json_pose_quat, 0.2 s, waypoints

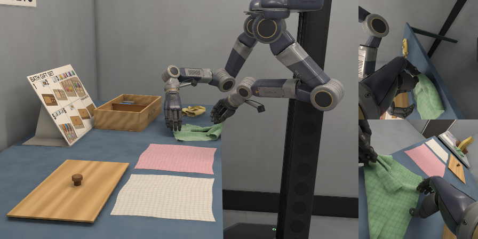R 412 9 35, -6 -1 -100, -16 99 0, 58, tips 15 10 125, 21 84 126, 4 84 125, -12 84 121, -27 86 109. L 237 3 50, 56 0 -83, 0 100 0, 0, tips 10 -55 118, 22 -47 124, 4 -61 124, -13 -51 122, -27 -53 109. Base. Camera 261 1563 475, 9 -96 -26, -100 -10 2
{"right": {"position": [0.412, 0.009, 0.035], "rotation": [0.029, 0.082, -0.996, 0.000], "gripper": 0.058, "thumb": [0.015, 0.010, 0.125], "index": [0.021, 0.084, 0.126], "middle": [0.004, 0.084, 0.125], "ring": [-0.012, 0.084, 0.121], "little": [-0.027, 0.086, 0.109]}, "left": {"position": [0.237, 0.003, 0.050], "rotation": [0.291, -0.001, 0.957, -0.001], "gripper": 0.000, "thumb": [0.010, -0.055, 0.118], "index": [0.022, -0.047, 0.124], "middle": [0.004, -0.061, 0.124], "ring": [-0.013, -0.051, 0.122], "little": [-0.027, -0.053, 0.109]}, "base": [0.000, 0.000, 0.000]}

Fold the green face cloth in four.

{"right": {"position": [0.412, 0.011, 0.024], "rotation": [0.029, 0.082, -0.996, -0.001], "index": [0.021, 0.083, 0.125], "middle": [0.004, 0.084, 0.126]}, "left": {"thumb": [0.019, -0.073, 0.107], "index": [0.019, -0.029, 0.115], "middle": [0.005, -0.055, 0.122]}}
